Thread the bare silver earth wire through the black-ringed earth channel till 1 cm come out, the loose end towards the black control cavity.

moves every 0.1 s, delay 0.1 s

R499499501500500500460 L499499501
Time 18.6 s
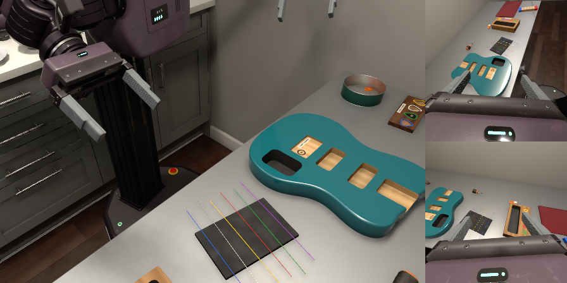C540 R469575356569551449448487415110e357566418 L556575460480560422411523541110e552567578

R504507499502502501460 L501499505
R513519496505504503460 L505500510
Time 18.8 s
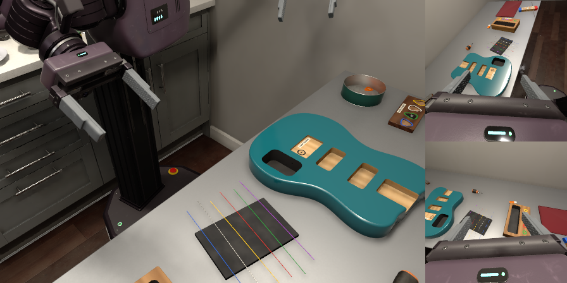C540 R470576356569552449447487416110e357565417 L556575460480560422411522541110e552567579

R521530493507507505500 L508500514
R527538491509509507460 L510500516
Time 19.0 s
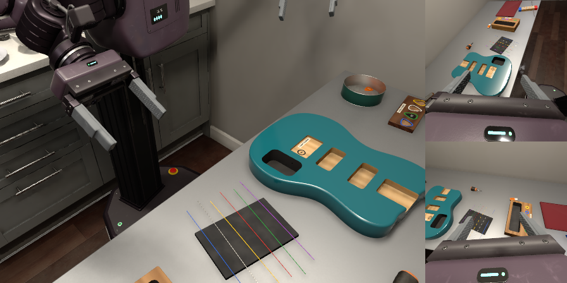C540 R474583354564557449444490418086e361562409 L558575463480560422411523541110e551566581

R529542491510509507460 L509500515
R529543491510510507460 L507499513
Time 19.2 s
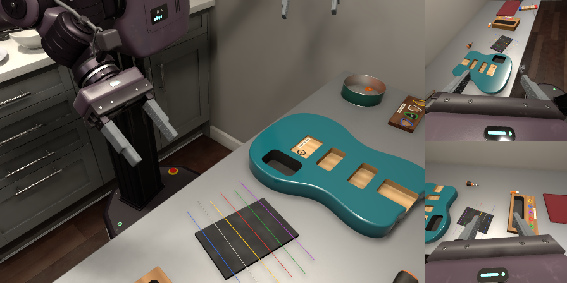C540 R479590352559563450440492420065e364560404 L560575465480560422411522541110e550566582

R528543491510510507460 L503499509
R528542491510510507471
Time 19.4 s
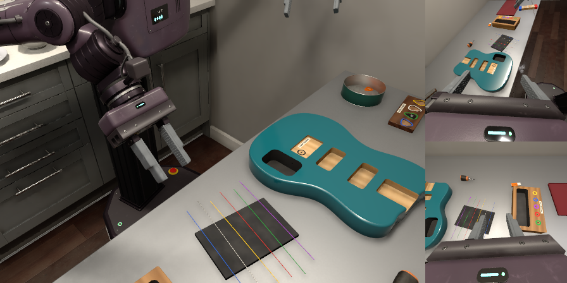C540 R486599350552570451435495424036e373558394 L561575468480560422411522540110e549566584

R528542491511510507500
R528542492511510508500
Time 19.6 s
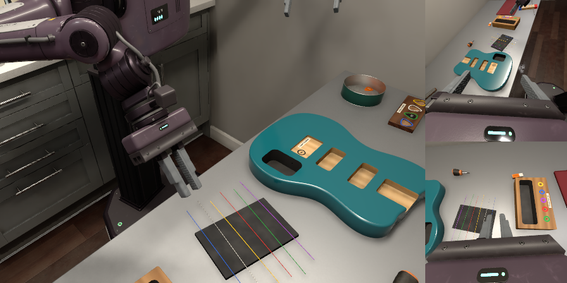C540 R494611347543578454428499431014e390560382 L561575468480560422411522541110e548566585

R528541492510510508500
R529541492510510507500e557508483
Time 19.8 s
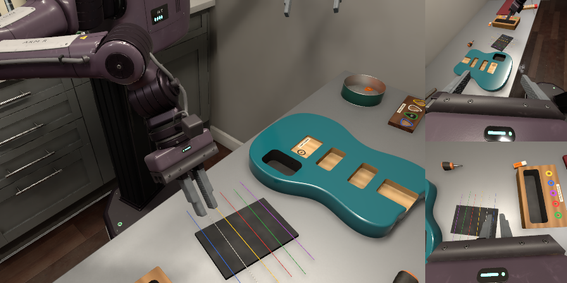C540 R500621345534584458423499436014e403563377 L561575468480560422411522541110e548566585

R527539492510509507500
R525535493509508506500
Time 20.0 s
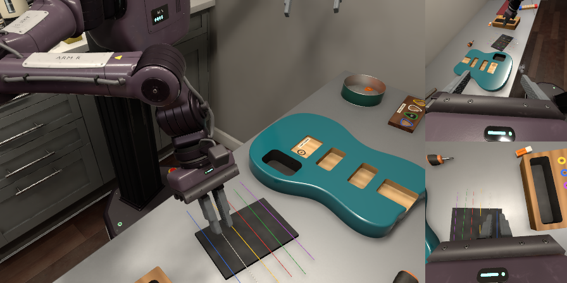C540 R507630342527589463419500442014e414564374 L561576468480560422411522541110e548566585

R520531495507507505500
R516523496505506504500
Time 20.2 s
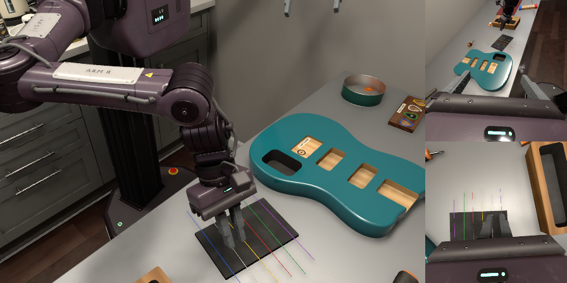C540 R512637341521592467416500446014e424567373 L561575468480560422411522541110e548566585

R509513498503504502500
R503504500
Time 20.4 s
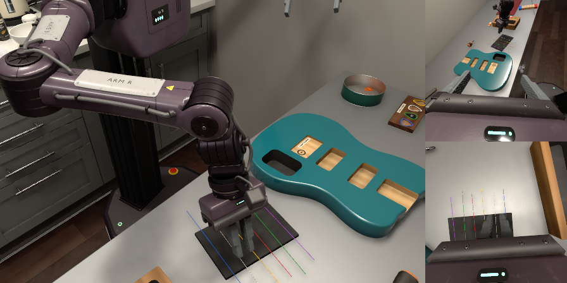C540 R514641340518593469414499449014e427567373 L561575468480560422411522541110e548566585

R499499500500500500500
hold
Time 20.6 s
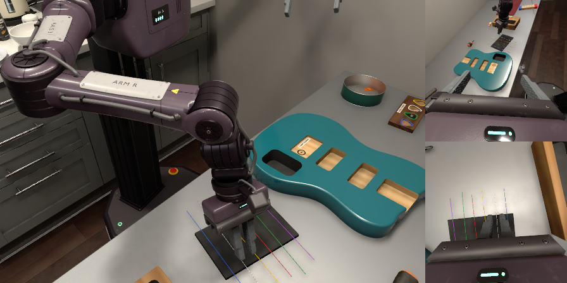C540 R514641340518593469414500449014e429568374 L561575468480560422411522541110e548566585

hold
hold
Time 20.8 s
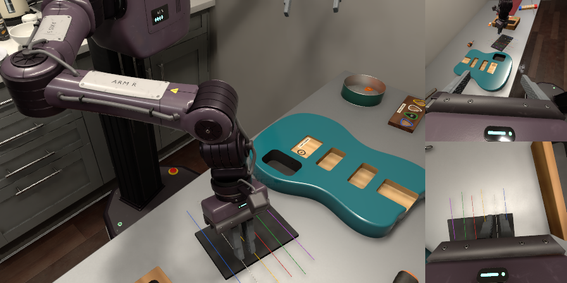C540 R514641340518593469414499449014e429568374 L561575468480560422411522541110e548566585

hold
hold
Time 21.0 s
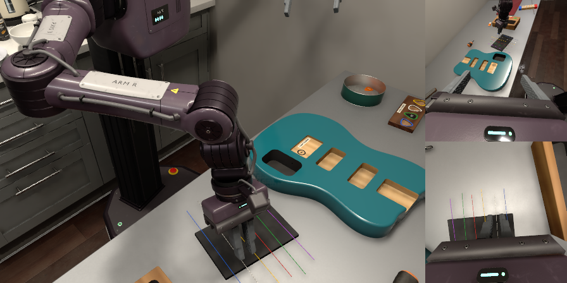C540 R514641340518593469414499449014e429568374 L561575468479560422411522541110e548566585

R499498501
hold
hold
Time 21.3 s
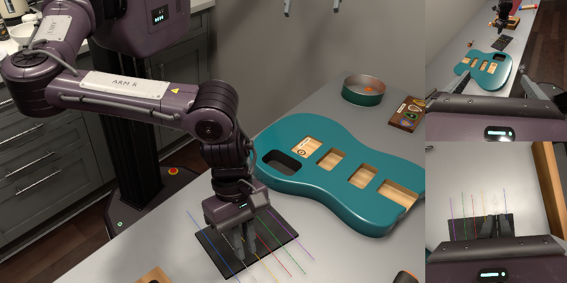C540 R514641340518593469414499449014e429568374 L561575468479560422411522541110e548566585

R500501501
R501507498
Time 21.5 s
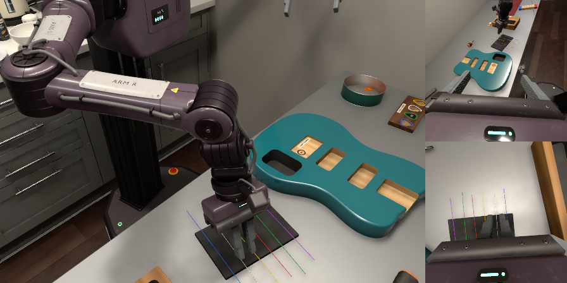C540 R514641340518593469414500449014e429568374 L561575468479560422411522541110e548566585

R502514496
R503519494500501499500
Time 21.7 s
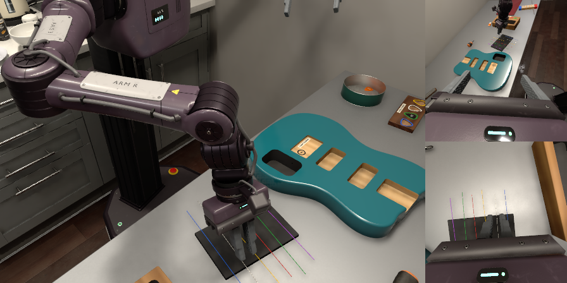C540 R515643339518593469414499449014e430569374 L561575468479560422411522541110e548566585

R504520494
R502514495
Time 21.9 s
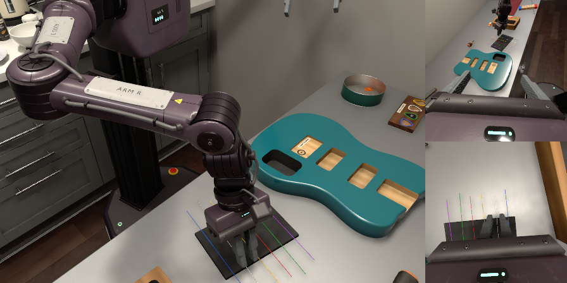C540 R515647338518593469414500450014e431570374 L561575468480560422411522541110e548566585

R501508498
R500503500
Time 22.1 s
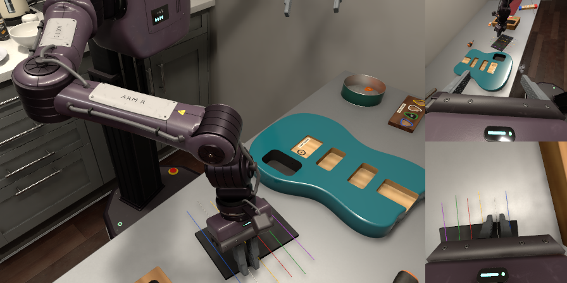C540 R516650337518593469413500450014e432571374 L561575468479560422411522541110e548566585

hold
hold
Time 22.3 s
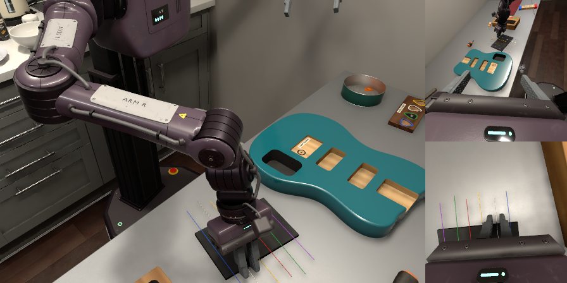C540 R516651337518593469413500450014e432572374 L561575468479560422411522541110e548566585

R499499500500500500486
hold
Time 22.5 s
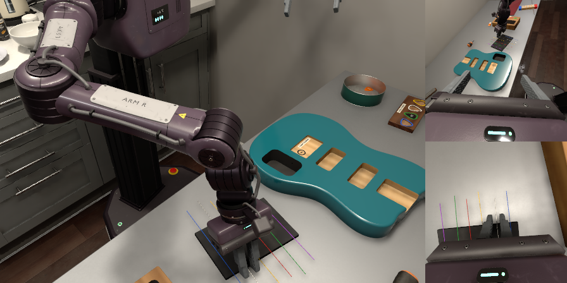C540 R516651337518593469413500450014e432572374 L561575468479560422411522541110e548566585

hold
hold
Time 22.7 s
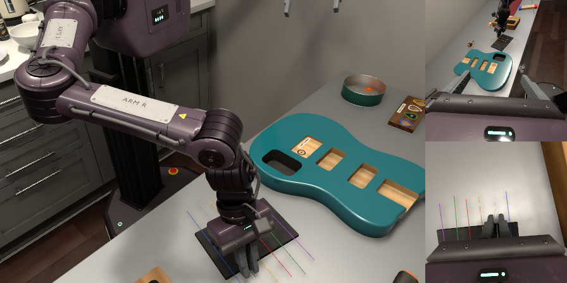C540 R516651337518593469413500450003e433572374 L561575468479560422411522541110e548566585

hold
hold
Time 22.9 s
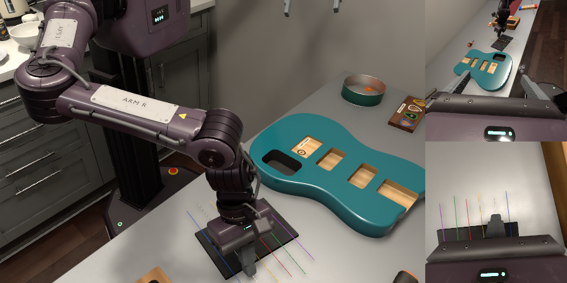C540 R516651337518593469413500450000e433572374 L561575468479560422411522541110e548566585

R499499501
hold
R498499501
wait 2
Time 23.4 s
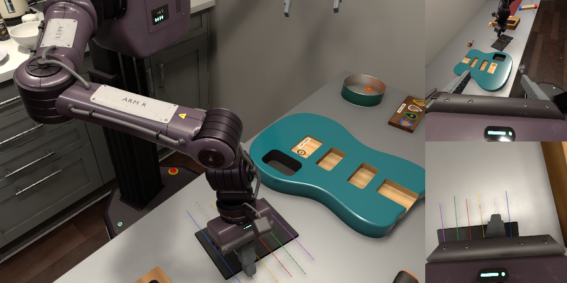C540 R516651337518593469413500450000e432571374 L561575468479560422411522541110e548566585

R499499501
hold
R499498501
R499491501
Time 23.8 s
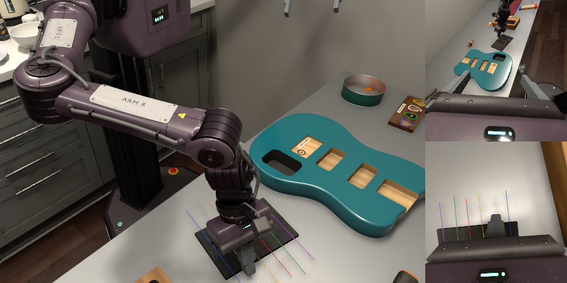C540 R516651337518593469413500450000e432571374 L561575468479560422411522541110e548566585

R500483501500501500500
R501474504501505501500
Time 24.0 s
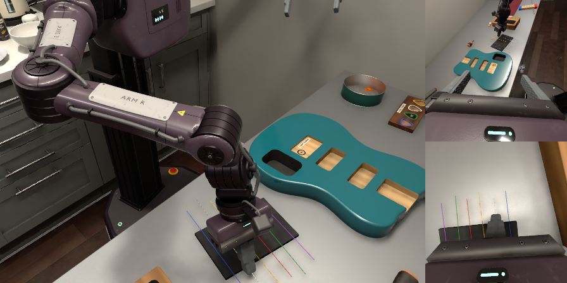C540 R516648337518593469413500450000e432570374 L561575468479560422411522541110e548566585

R502469509502509501500
R505470514502512501500e518484501
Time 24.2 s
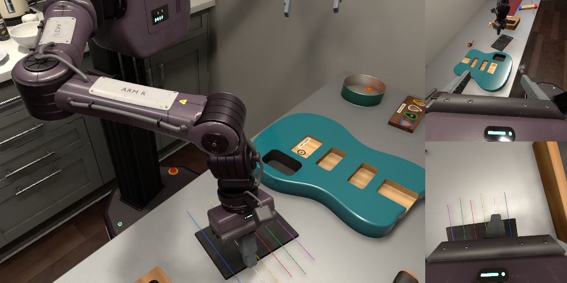C540 R517641338515594469410500456000e434568374 L561575468479560422411522541110e548566585

R507476516502513502500e522481502
R504485511501509501500e518488503
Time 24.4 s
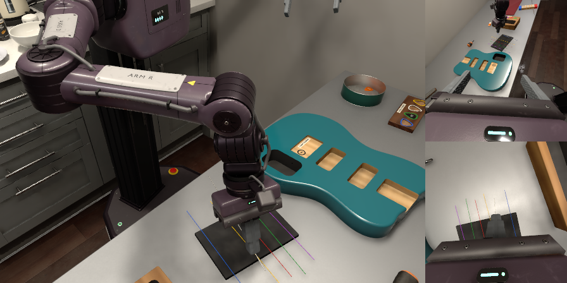C540 R518637341513594469407500463000e436566374 L561575468479560422411522541110e548566585

hold
hold
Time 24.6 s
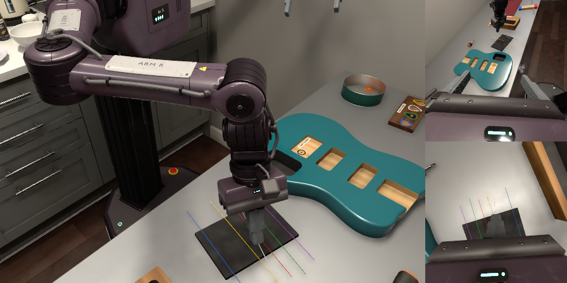C540 R519635343510595469405500468000e439563375 L561575468479560422411522541110e548565585

R499500500
hold
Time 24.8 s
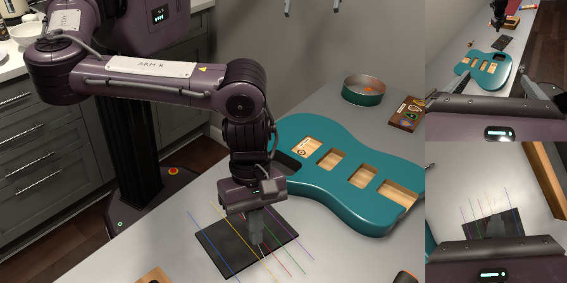C540 R519635343510595469405500468000e439563375 L561575468479560422411522541110e548566585

hold
R500499501
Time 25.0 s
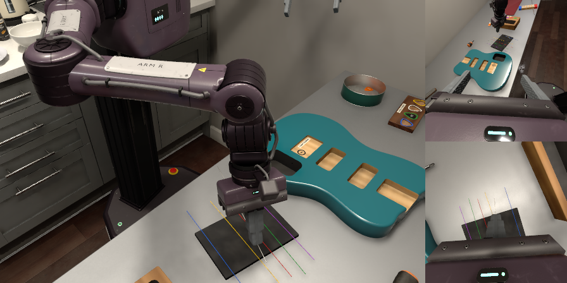C540 R519635343510595469405500468000e439563375 L561575468479560422411522541110e548566585

hold
hold
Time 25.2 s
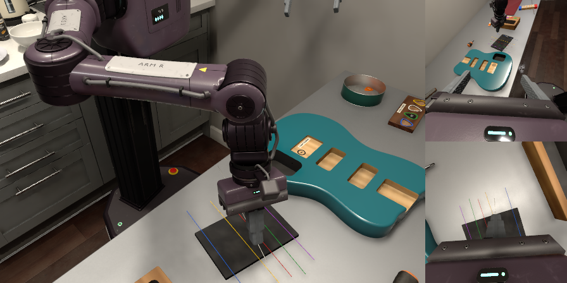C540 R519635343510595469405500468000e439563375 L561575468479560422411522541110e548566585

hold
R506498512502503498500e507496501
R514497525504507495500e510490501
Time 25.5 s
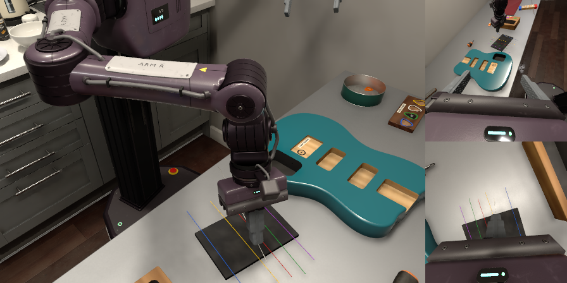C540 R519635343510595469405500468000e439563375 L561575468479560422411522541110e548566585

R520496535504511492500e513486503
R522495541505513492500e514484505
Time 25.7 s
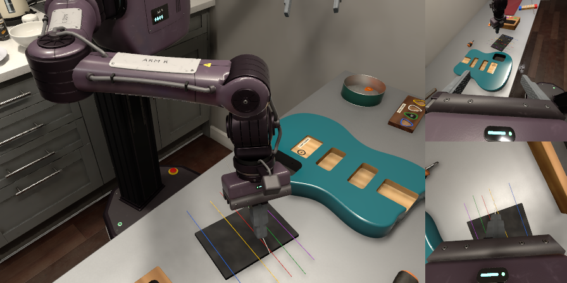C540 R523634349513595472403506475000e442559375 L561575468479560422411522541110e548565585

R523495544505513492500e519487506 Le502501497
R524495544505512493500e521493507
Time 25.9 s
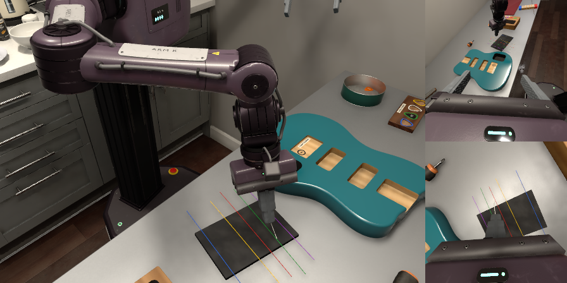C540 R529633359517595474402513485000e445556376 L561576468480560422411522541110e548566585

R524497544505512493500e523494508
R524497543505513494500e526497510
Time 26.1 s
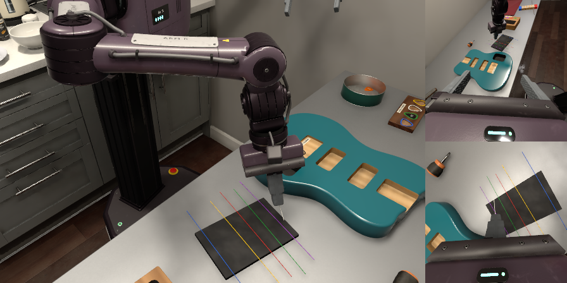C540 R534633368519595476402518495000e450555378 L561576468479560422411522541110e548566585

R524496543504514494500e529492513
R523498544504514495500e529492515
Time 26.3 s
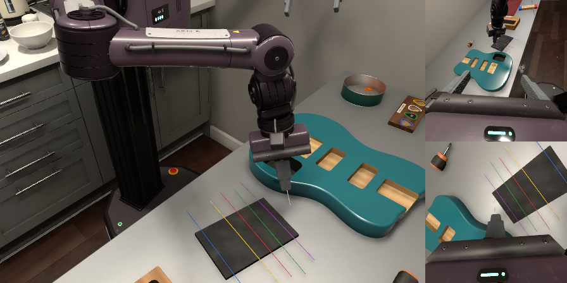C540 R539632375521595476403522503000e453554379 L561575468479560422411522541110e548565585

R523498543504514495500e531490518
R523499542504514496500e535493522
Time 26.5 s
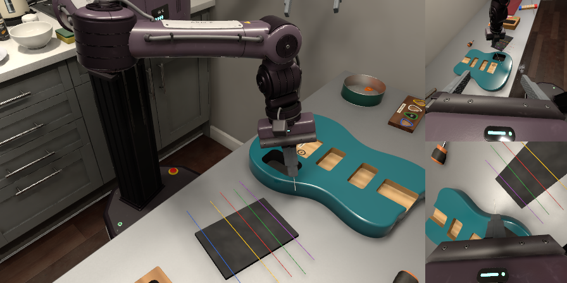C540 R544632385522595477404526514000e459552382 L561576468479560422411522541110e548566585

R523500542504515497500e536494526
R522501542503516497500e534492529
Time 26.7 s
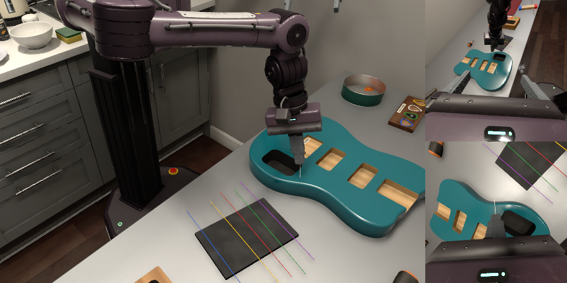C540 R550632394523595477407528525000e466550386 L561575468479560422411522541110e548565585

R520502539503516497500e534493532
R518504536503517498500e531497533
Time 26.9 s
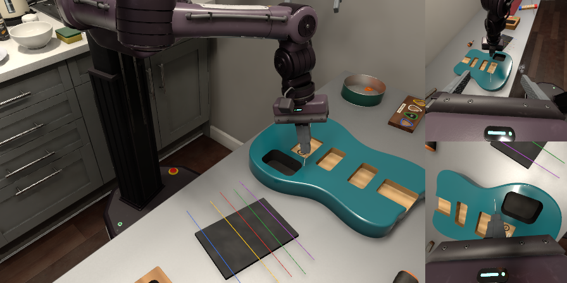C540 R556632405522595476413530540000e477548396 L561576468479560422411522541110e548565585

R515506532504517499500e529499534
R512507527504517500500e525498534
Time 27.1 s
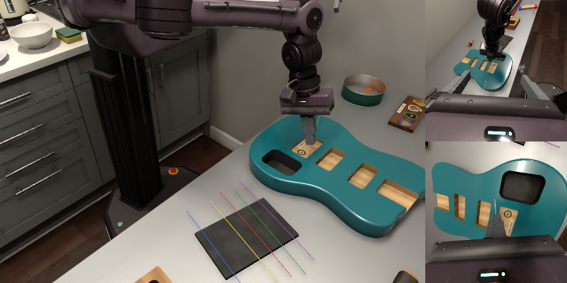C540 R560633411520595476418530548000e481547399 L561575468479560422411522541110e548565585

R509507521503516500500e521500531
R506508515502514501500e517502528
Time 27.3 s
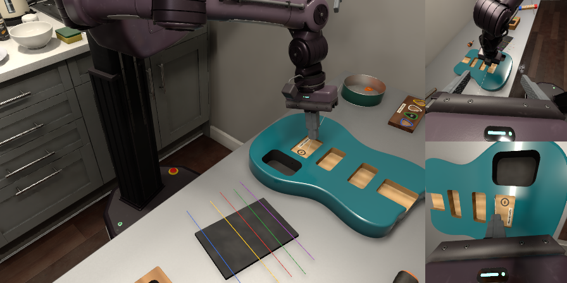C540 R563635418517596477425528560000e486547406 L561575468479560422411522541110e548566585

R503508510502511501500e513504522
R501505505502508501500e508505514
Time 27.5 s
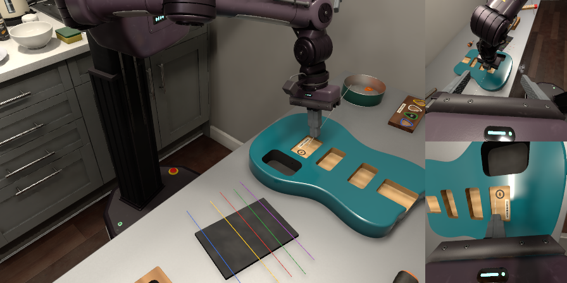C540 R565637421513596476432526568000e490547412 L561575468479560422411522541110e548565585

R499503502501504500500e505504508
R498500500
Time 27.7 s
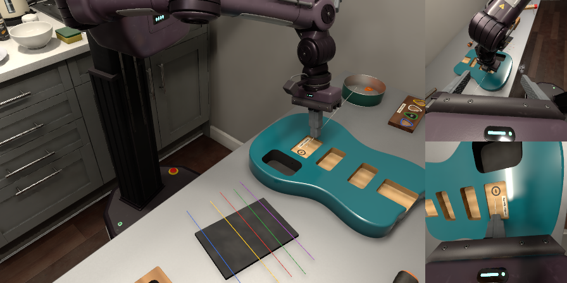C540 R565638423511597477436525573000e491547415 L561575468479560422411522541110e548565585

R498499500500500500500
hold
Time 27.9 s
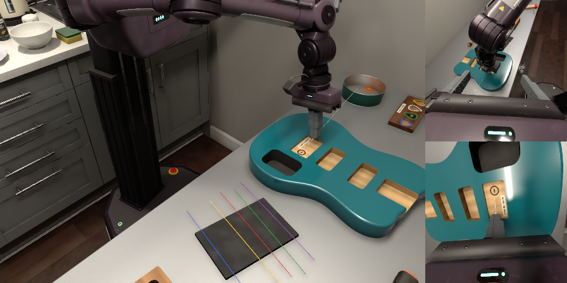C540 R565639423511597477437525573000e491547415 L561576468479560422411522541110e548566585

hold
R498499499
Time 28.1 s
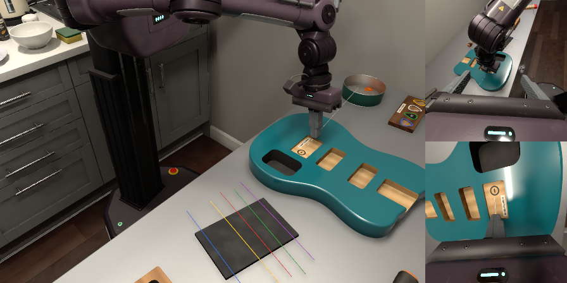C540 R565639423511597477437525574000e492547416 L561575468479560422411522541110e548566585

hold
R497499499
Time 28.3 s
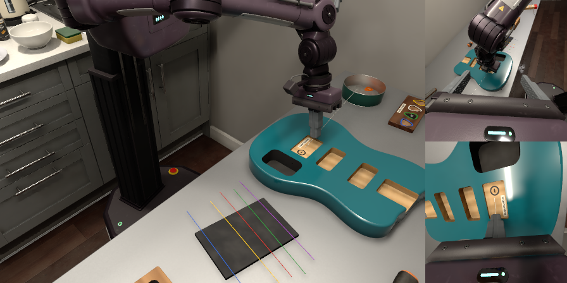C540 R565639423511597477437524574000e492547416 L561575468479560422411522541110e548566585

R497499498
R497499498
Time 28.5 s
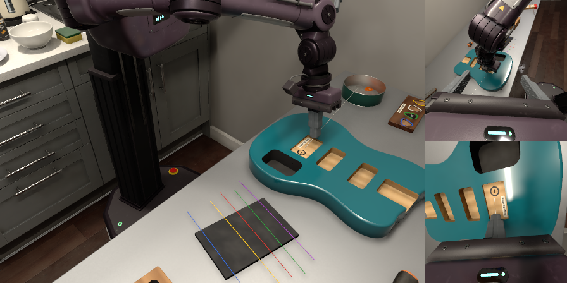C540 R565639423511597477437524573000e491547415 L561575468479560422411522541110e548566585

hold
hold
